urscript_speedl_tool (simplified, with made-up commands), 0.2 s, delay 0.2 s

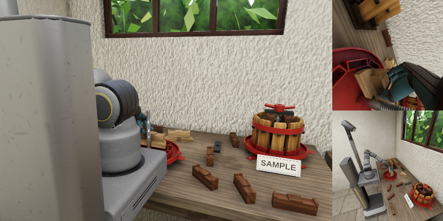R -73 346 903, 42 89 -16, 33 2 94, 22, tips 14 21 104, 19 56 105, 4 55 106. Base. Camera 444, 0 26 97, 100 0 0

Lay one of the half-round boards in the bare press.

speedl(in_tool([0.020, -0.001, 0.039, 0.00, 0.00, 0.00]), a=5)
rq_move(233)
set_thumb([0.000, 0.000, 0.000])
set_index([0.000, 0.000, 0.000])
set_middle([0.000, 0.000, 0.000])
set_base([0.000, 0.000, 0.00])
